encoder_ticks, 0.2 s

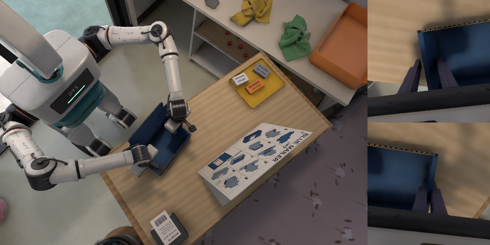R joints 115 9 -122 73 -57 73 55, 529 -54 37, 1 0 -100, -5 -100 0, 8. L joints 113 27 -118 79 -66 78 42, 538 167 45, 1 -1 -100, -5 -100 1, 38. Torso joints 208. Base. Camera 698 -98 1113, -14 27 -95, 82 57 5
3353,2145,654,2875,1395,2876,2672,8,3332,2355,711,2951,1293,2935,2527,38,208,0,0,2048

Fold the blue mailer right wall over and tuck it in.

3344,2144,653,2872,1396,2872,2670,4,3330,2354,708,2947,1289,2937,2525,9,208,0,0,2048
